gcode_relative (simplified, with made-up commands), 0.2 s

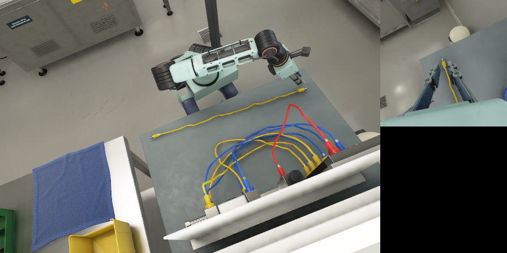R 412 244 116, 15 51 -84, 95 -31 -2, 24. Camera 803 -270 934, -47 5 -88, 45 87 -19

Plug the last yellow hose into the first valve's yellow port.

G91 G1 X-1.8 Y15.9 Z-16.8 A-0.5 B0.1 C3.3 S24.5
